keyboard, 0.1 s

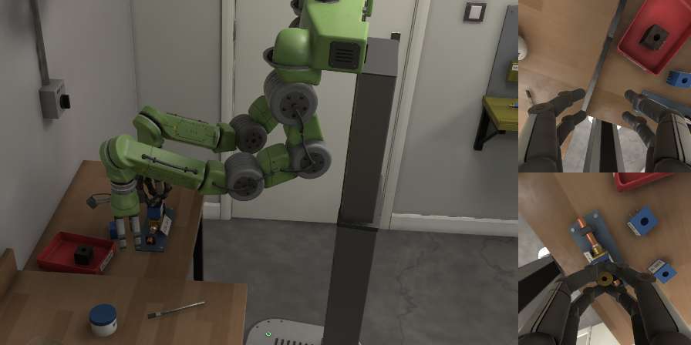R -266 1053 1517, 0 100 0, -87 0 50, 0, tips 19 -5 147, 18 7 146, -18 6 146, -18 -6 146. L -300 1013 1285, 0 100 0, -29 0 96, 56, tips 18 36 146, 18 -36 147, -18 -36 146, -18 36 146. Base. Camera 1164, 2 53 85, 100 -4 0

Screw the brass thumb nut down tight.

R> z16 thumb 0 -7 1 index 0 8 1 middle 0 8 1 ring 0 -8 1
